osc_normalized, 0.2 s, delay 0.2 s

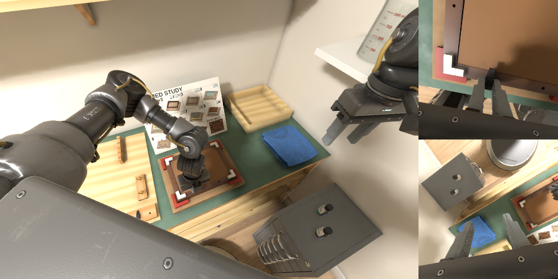R 450 -170 462, 0 0 -100, -42 91 0, 50. L 367 176 77, -1 0 -100, 69 -73 0, 13. Base. Head 20 52. Camera 121 26 768, 58 21 -79, 34 -94 0

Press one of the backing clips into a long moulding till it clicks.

[0.000, 0.000, 0.000, 0.000, 0.000, 0.000, 0.08, 0.003, 0.005, -0.029, 0.000, 0.000, 0.000, 0.99, 0.000, 0.000, 0.000, 0.000, 0.000]
